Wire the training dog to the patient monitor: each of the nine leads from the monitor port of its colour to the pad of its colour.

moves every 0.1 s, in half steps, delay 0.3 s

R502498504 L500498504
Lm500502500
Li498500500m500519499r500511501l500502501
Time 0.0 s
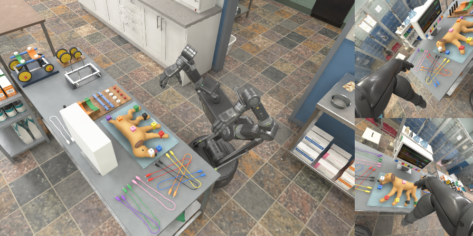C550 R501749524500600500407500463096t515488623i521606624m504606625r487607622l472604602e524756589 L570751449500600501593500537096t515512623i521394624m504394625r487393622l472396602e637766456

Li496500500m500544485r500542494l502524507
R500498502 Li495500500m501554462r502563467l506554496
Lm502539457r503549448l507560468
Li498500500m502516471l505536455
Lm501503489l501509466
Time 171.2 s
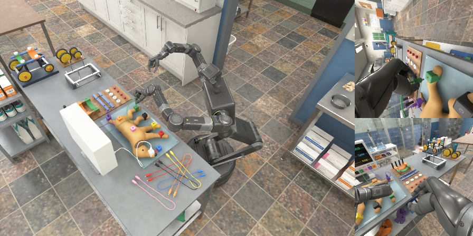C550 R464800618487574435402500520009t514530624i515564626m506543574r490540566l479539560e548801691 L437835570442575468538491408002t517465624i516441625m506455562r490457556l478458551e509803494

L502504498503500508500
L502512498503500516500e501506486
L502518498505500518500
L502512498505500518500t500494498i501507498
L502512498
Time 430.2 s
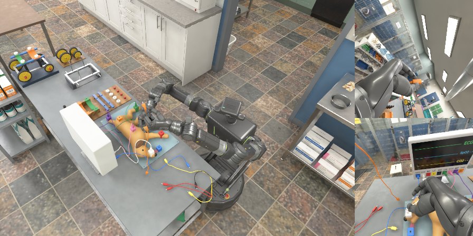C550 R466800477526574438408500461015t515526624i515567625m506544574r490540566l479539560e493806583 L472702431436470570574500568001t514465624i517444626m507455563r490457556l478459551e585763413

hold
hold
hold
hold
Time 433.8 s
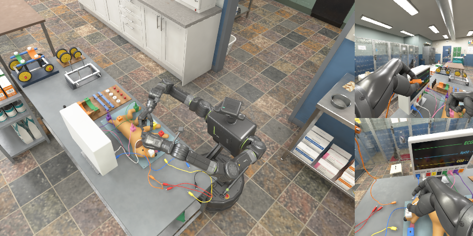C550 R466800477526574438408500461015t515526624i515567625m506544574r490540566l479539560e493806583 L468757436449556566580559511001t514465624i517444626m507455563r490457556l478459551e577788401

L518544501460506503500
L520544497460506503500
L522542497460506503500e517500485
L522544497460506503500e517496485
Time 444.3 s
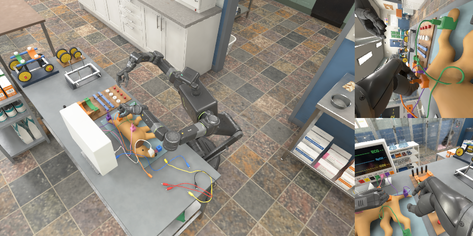C550 R415800575507574433401500490015t515526624i515567625m506544574r490540566l479539560e471806668 L413828529432571482539513409000t514464624i517443626m507455563r490457556l478459551e504798455

R459544463508484501500t500508498i501492498m500500499r500500498l500500499 L539434514508492497500t500501500i500499500
R478528477t500499500i500501500m500500501r500500501l500499500 L537416512518484495500t500501499i500499499
R495510492502496502500t501505499i501495499m500500498r500500498l500500498 L524420504524478494500t500505500i499494499m500500502r500502502l500501501e508466503
Rt500494502i499505502m500500501r500500501l500500501 L521432483528476492500t501505500i499493499m500503504r500501504l500501503e515474491
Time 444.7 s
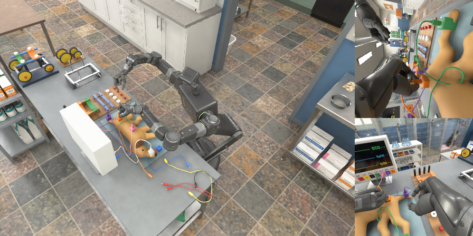C550 R409805570511576436401500483006t516532623i516562624m506544573r490540566l479539559e466806664 L414827529432571482539514409003t514466624i517441627m507455563r490457556l478459551e505797455

L526442464530476492500t501503501i499495500m499501507r500502507l501503504
L533458448530474492500m499500504l501501505
L538468439530474494500i499500500m500500502r500500504
Ri500501500 L542478437530474492500m500500502r500500502l500500502
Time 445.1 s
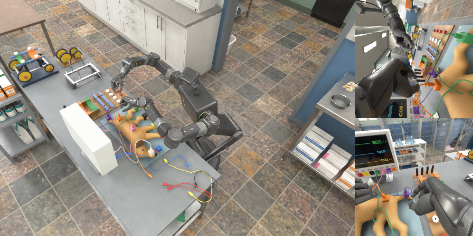C550 R406810567513578439402500478004t516534623i516560624m506544573r490540565l478539558e464806662 L420811530438576484551525418008t514470624i516437625m507456565r490458558l478459552e507790454

L542484435530474492500r500500502l500500502
L542488435528474492500m500500502e547512455
L542492433528474492500i500501500m500500502r500501501l500500502e553510454
L544492435530476492500m500500502r500501501e552510461
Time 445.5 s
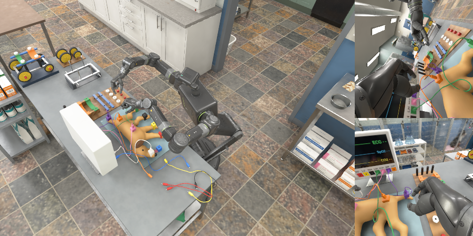C550 R406809567513578439402500479011t515528625i515565626m506544574r490540566l478539560e464806662 L427805519444582490566537435010t515471625i515435626m506457570r490459564l479461557e515791445

L544496435530476492500m500500502e554516460
L544496433530474492500m500499502e556516462
L542494433528474492500
L544494433528474492500
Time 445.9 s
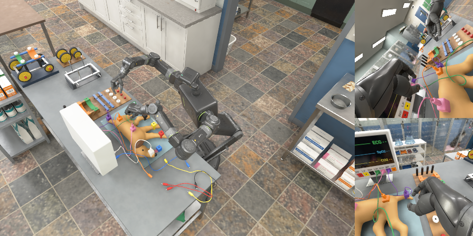C550 R406809567513578439402500479012t515528625i515565626m506544574r490540566l478539560e464806662 L434803508449586496577544453010t515471625i515435626m506457572r490460565l478461559e525793436

L544494435530476492500
L544494433530476492500
L544494433529474490500
L544496433527474490500
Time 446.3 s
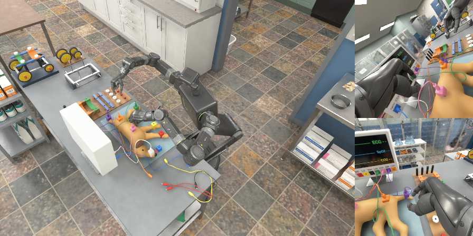C550 R406810567513578439402500479012t515528625i515565626m506544574r490540566l478539560e464806662 L444803494454588507586547480010t515471625i515436626m506456574r490460566l478461560e537797429

L544496435528474492500e565512482
L544496435530474492500e567506486
L544494435530476492500
L544496433528476492500
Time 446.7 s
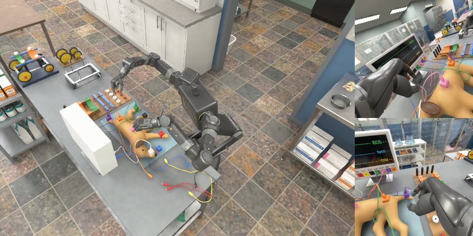C550 R406809567513578439402500479012t515528625i515565626m506544574r490540566l478539560e464806662 L452802481457589517590543505010t515471625i515436626m506456574r490460566l478461560e549801424

L544496433528474492500
L544496433528474492500
L546494435530474492500
L546494435530474492500
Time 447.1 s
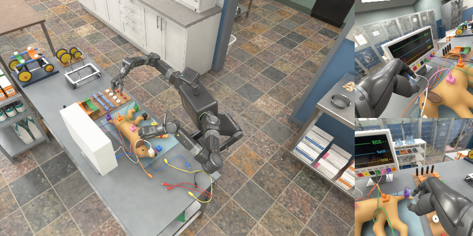C550 R406810567513578439402500479012t515528625i515565626m506544574r490540566l478539560e464806662 L461801468457586527589535529010t515471625i515436626m506456574r490460566l478461560e563803422

L544496435530474492500
L544498435528476492500
L544496437528476492500
L538496443524478492500
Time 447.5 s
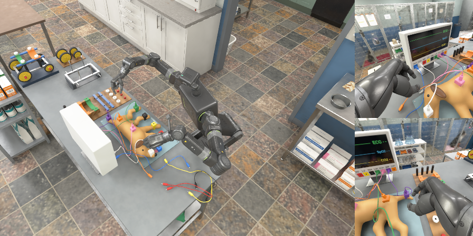C550 R406809567513578439402500479012t515528625i515565626m506544574r490540566l478539560e464806662 L469800455456582537583522551010t515471625i515436626m506456574r490460566l478461560e575805421

L531496454520482493500
L520498471514488495500
L513498483508492497500
L508498493504496500500
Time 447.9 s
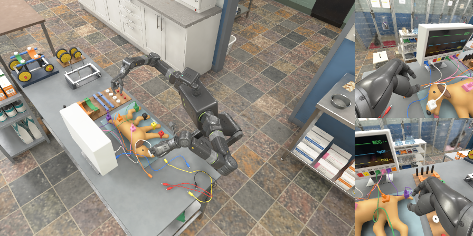C550 R406809567513578439402500479012t515528625i515565626m506544574r490540566l478539560e464806662 L478800443453577544574507567010t515471625i515436626m506456574r490460566l478461560e584808422

L504496498
hold
hold
hold
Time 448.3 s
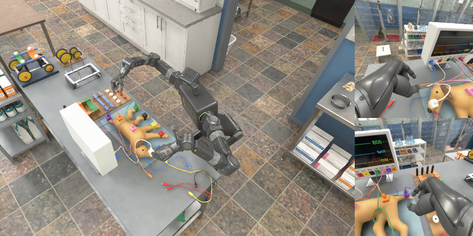C550 R406809567513578439402500479012t515528625i515565626m506544574r490540566l478539560e464806662 L480800438452574547570500572010t515471625i515436626m506456574r490460566l478461560e587808423

hold
hold
R502498502 L500498504
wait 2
R502498502
hold
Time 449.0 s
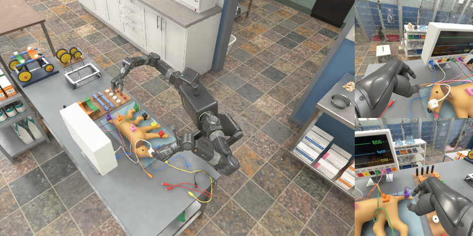C550 R406809567513578439402500479012t515528625i515565626m506544574r490540566l478539560e464806662 L480800438452574547570500572010t515471625i515436626m506456574r490460566l478461560e587808423

hold
B500503504
B498510517
B496520535
B495529551
B494536561
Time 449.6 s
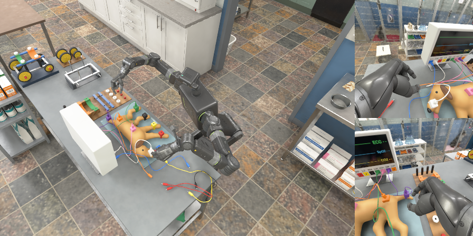C550 R406810567513578439402500478012t515528625i515565626m506544574r490540566l478539560e464806661 L481800438452574547570500572010t515471625i515436626m506456574r490460566l478461560e587808422

R504496496 B493538564
B493536561
B494529551
B496520535
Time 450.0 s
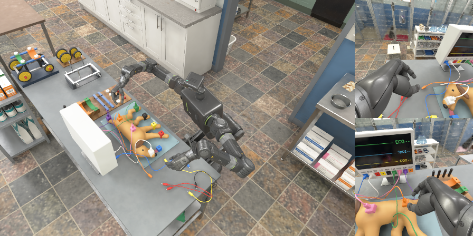C550 R414809536522578441406500465012t515528625i515565626m506544574r490540566l478539560e458806638 L505800419446574540559500581010t515471625i515436626m506456574r490460566l478461560e613808418

B498509517
B500506511
B502512521
B504523539
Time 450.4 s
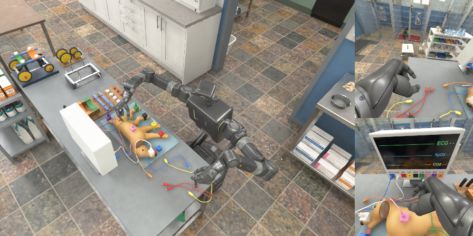C550 R428809503530578445413499451012t515528625i515565626m506544574r490540566l478539560e456806611 L536800401440574531546500589010t515471625i515436626m506456574r490460566l478461560e642808417

B505532554
B505538563
B504538562
L499494508 B503534556
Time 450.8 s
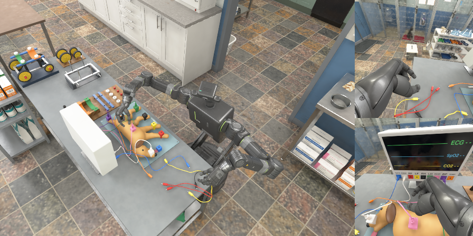C550 R432810491534577447416500446012t515528625i515565626m506544574r490540566l478539560e454806599 L546799397439575527540500591010t515471625i515436626m506456574r490460566l478461560e653808417

B503526544
B502516528
hold
hold
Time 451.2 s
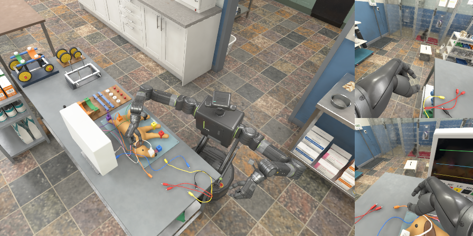C550 R456809451543578455427500431012t515528625i515565626m506544574r490540566l478539560e456806563 L586800379435574516523500597010t515471625i515436626m506456574r490460566l478461560e684808421

hold
hold
hold
hold
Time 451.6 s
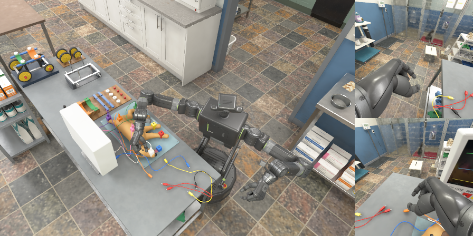C550 R462809442545578456431500428012t515528625i515565626m506544574r490540566l478539560e458806554 L595800377434574512518500598010t515471625i515436626m506456574r490460566l478461560e692808422

hold
hold
R497540484502490504500
R494582468507480508500
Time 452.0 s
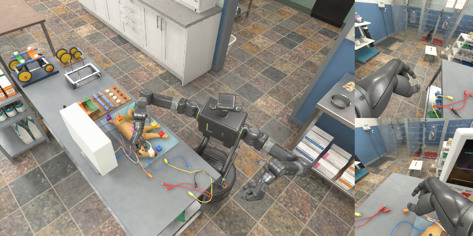C550 R462809442545578456431500428012t515528625i515565626m506544574r490540566l478539560e457806553 L595800377434574512518500598010t515471625i515436626m506456574r490460566l478461560e692808423

R494612470509474509500
R499614482507472510500
R503614492507472512500
R510608495507476510500
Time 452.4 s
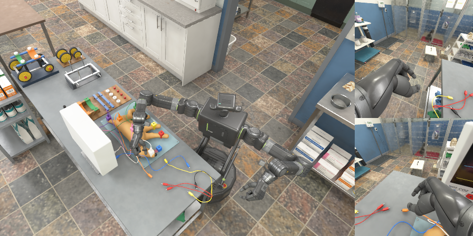C550 R461817439546580461436500423012t515528625i515565626m506544574r490540566l478539560e457808551 L595800377434574512518500598010t515471625i515436626m506456574r490460566l478461560e692808423

R512588495504484506500e497514488
R514564493
R512538493500498502500
R512518495
